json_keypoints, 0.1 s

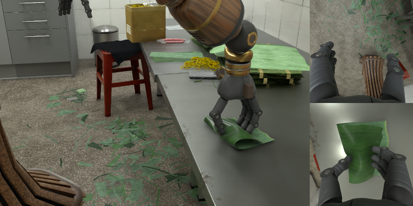R 296 -597 600, 0 0 -100, 83 -55 0, 48, tips 0 -33 144, 23 34 146, 0 33 146, -23 33 147. L 579 237 786, 0 0 -100, 0 -100 0, 126, tips 0 76 145, 23 -74 147, 0 -74 147, -23 -74 147. Camera -471 -890 1010, 75 53 -39, 57 -82 -1
{"right": {"points": [296.5, -596.4, 719.7, 267.9, -577.7, 599.7, 324.9, -615.6, 599.7], "thumb": [0.0, -32.8, 144.5], "index": [23.0, 33.7, 146.3], "middle": [0.0, 33.3, 146.4], "ring": [-23.0, 33.4, 146.7]}, "left": {"points": [578.6, 237.1, 906.4, 578.6, 164.0, 786.4, 578.6, 310.1, 786.3], "thumb": [0.0, 75.8, 144.9], "index": [23.0, -74.1, 146.5], "middle": [0.0, -74.1, 146.5], "ring": [-23.0, -74.1, 146.5]}}

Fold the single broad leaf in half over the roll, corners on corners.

{"right": {"points": [292.0, -594.5, 742.9, 264.2, -576.5, 622.8, 319.7, -613.1, 622.9], "thumb": [0.0, -31.3, 144.5], "index": [23.0, 32.6, 146.2], "middle": [0.0, 32.2, 146.4], "ring": [-23.0, 32.0, 146.6]}, "left": {"points": [578.8, 236.7, 906.5, 578.8, 163.7, 786.5, 578.8, 309.8, 786.6]}}
